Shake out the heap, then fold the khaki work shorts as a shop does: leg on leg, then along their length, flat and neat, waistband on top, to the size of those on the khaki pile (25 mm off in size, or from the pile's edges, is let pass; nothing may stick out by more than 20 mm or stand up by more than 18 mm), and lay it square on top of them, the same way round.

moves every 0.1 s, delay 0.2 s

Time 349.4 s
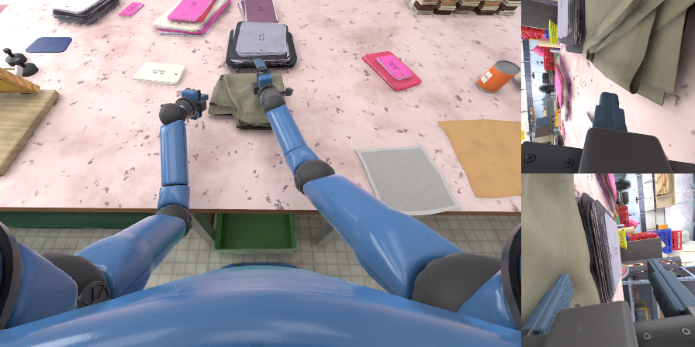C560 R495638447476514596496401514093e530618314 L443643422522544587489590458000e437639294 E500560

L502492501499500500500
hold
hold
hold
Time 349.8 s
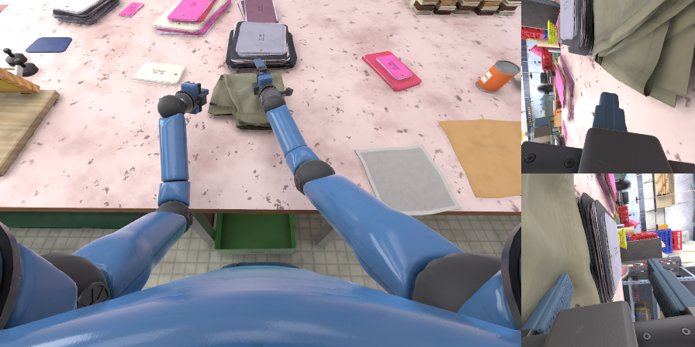C560 R495638447476514596496401514093e530618314 L445638422522545587489589456000e438638296 E500560

L499500499500500498500
L498500497500499496500
L496501495500497494500
L495501493501496492500
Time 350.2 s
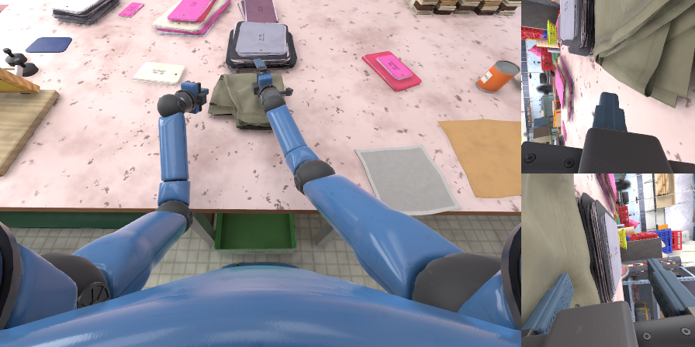C560 R495638447476514596496401514093e530618314 L444638421523545587491589456000e437639295 E500560

L495502492501496489500
L495504492501495488500
L495504493501495488500
L496504494501495488500
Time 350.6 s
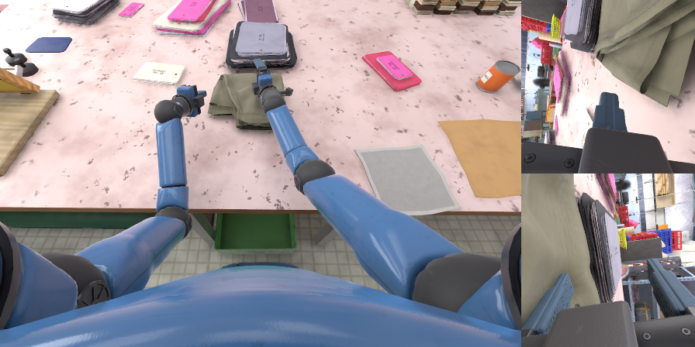C560 R495638447476514596496401514093e530618314 L442639418523541588506590457000e437642290 E500560

L496504496501495488500
L497505497500495487500
L498507498500496487500
L498508499501496488500
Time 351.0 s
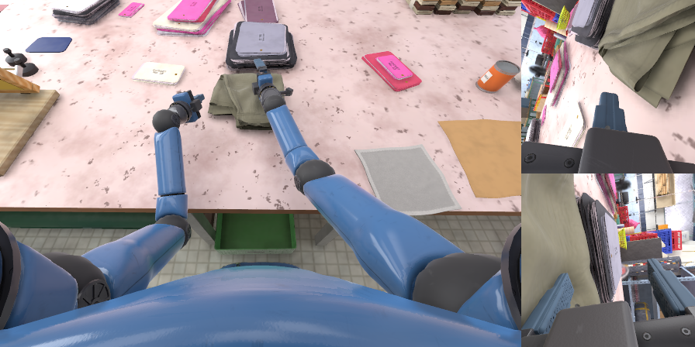C560 R495638447476514596496401514093e530618314 L440640415523535591526588459000e436644286 E500560

L498509499501496488500
L499510499501496487500
L499510499500497488500
L499509499500497491500
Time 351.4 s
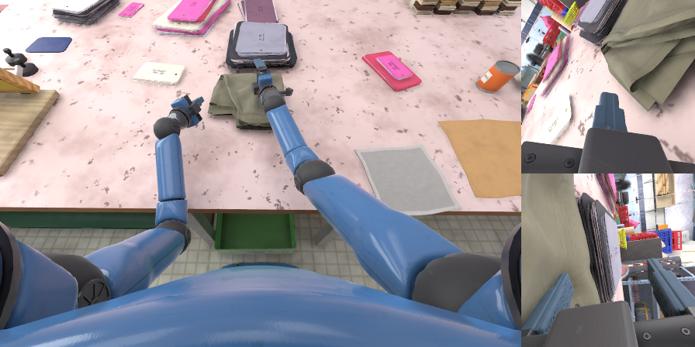C560 R495638447476514596496401514093e530618314 L440644415524530592545581462000e436645283 E500560

L499507500501498493500
L500505500500499495500
L500502500500499497500
hold
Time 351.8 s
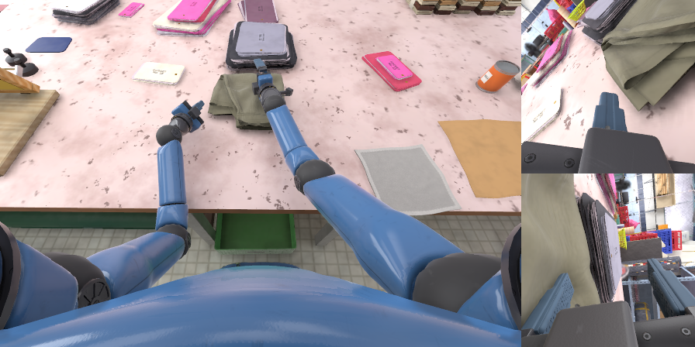C560 R495638447476514596496401514093e530618314 L439647414524526593557574465000e436646282 E500560

hold
L500501501
hold
L500500501
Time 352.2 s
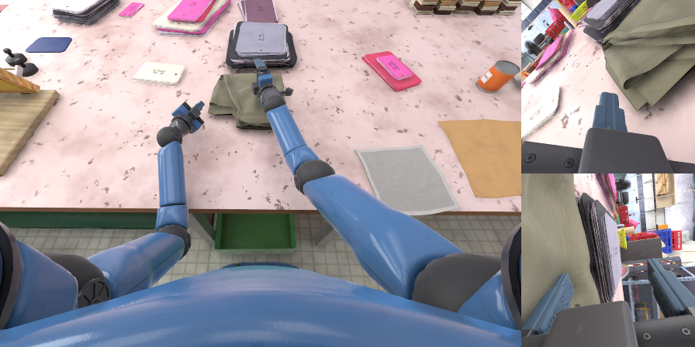C560 R495638447476514596496401514093e530618314 L439648414524526594559573465000e436646281 E500560

L499500503500502500500
L498500507500504500500
L497500511500506500500
L497500514500508501500
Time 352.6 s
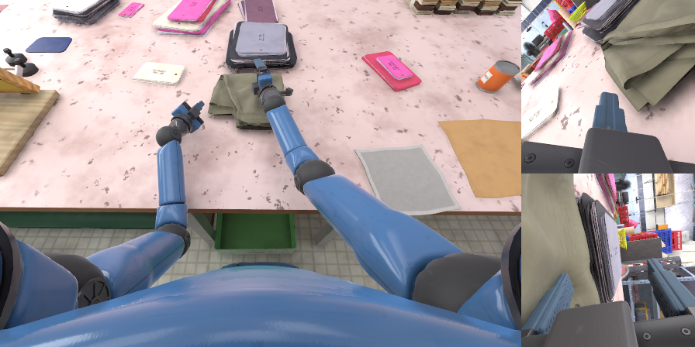C560 R495638447476514596496401514093e530618314 L439648416527525593558573463000e436645283 E500560

L495500518499509500500
L495500520499510500500
L494499520500511500500
L495499519500512500500
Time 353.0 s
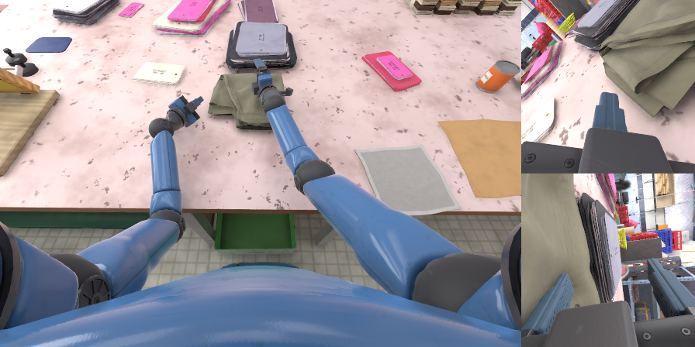C560 R495638447476514596496401514093e530618314 L437648422537526589553573457000e433641290 E500560

L495499518500510500500
L496500515500508500500
L497500511500507500500
L497500508500505500500
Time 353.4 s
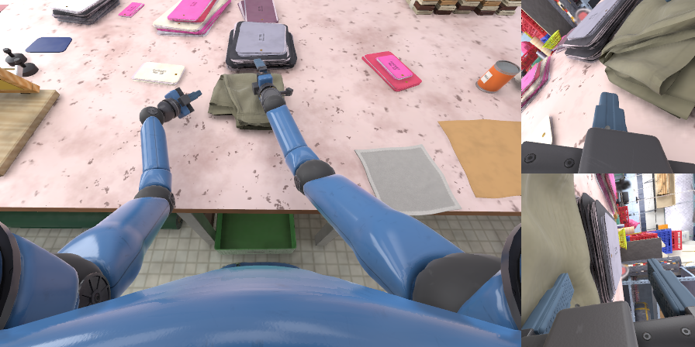C560 R495638447476515596496401514093e530618314 L435647430551525582545573449000e426631304 E500560

L498500505
hold
hold
R501502499
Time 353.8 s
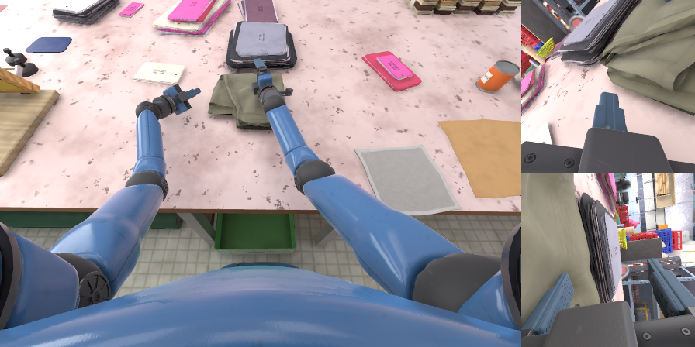C560 R495638447476515596496401514093e530618314 L434647433556525579542573447000e423624311 E500560

R501502497
R500503495
R500503494
R500502492
R500503491
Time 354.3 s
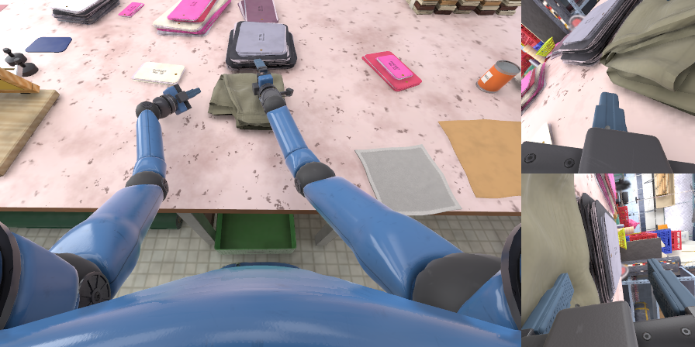C560 R495638445476514596496401514093e531621312 L434647433556525579542573446000e423624310 E500560

R500503491
R500502491
R500503491
R500502492
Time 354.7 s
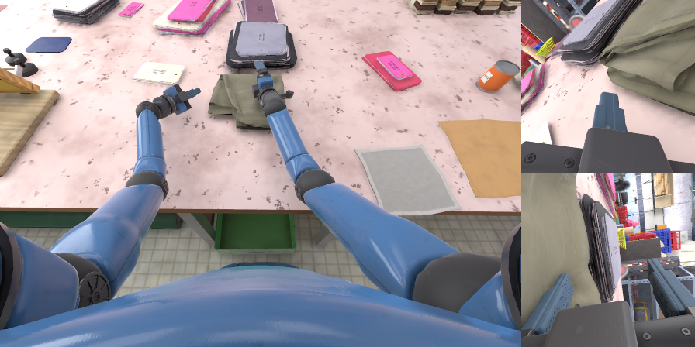C560 R495638442476514596496401513093e531625309 L434647433556525579542573446000e423624310 E500560

R500503494
R500503495
hold
hold
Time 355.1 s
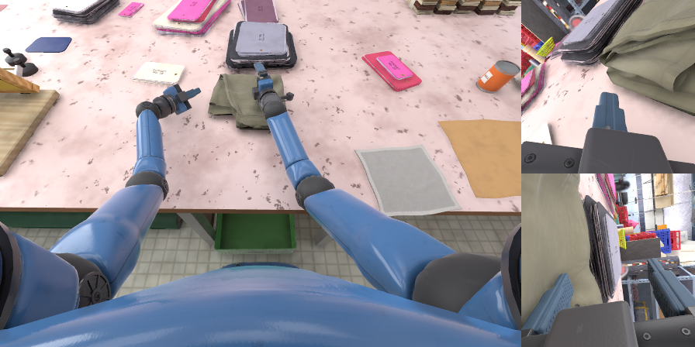C560 R495638440476514596496401513093e531627306 L434647433556525579542573446000e423624310 E500560

hold
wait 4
L499499495500499502540
L496497490501498504500
L495496484502497507500
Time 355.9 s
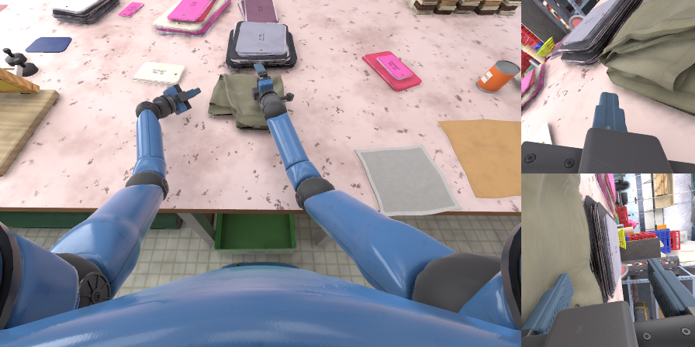C560 R495638439476514596496401513093e531627306 L434647432555526579542574447000e424626309 E500560

L494494479503495509500
L496493474503494510500
L498493471504494511500
L501495469504494511500
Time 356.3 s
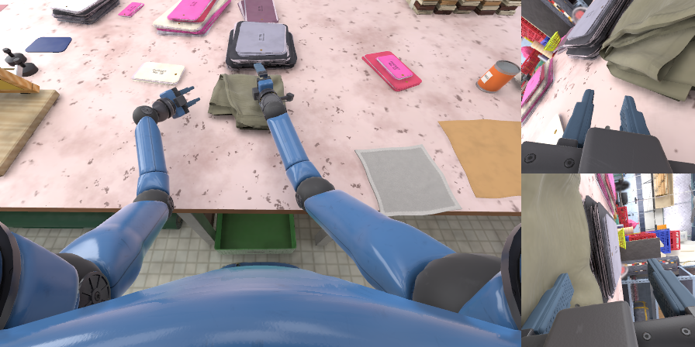C560 R495638439476514596496401513093e531627306 L432645423546530584535580452040e427636298 E500560

L504496469504494511500
L507496469504494512500
L509498469503495511500
L514500468502496510500
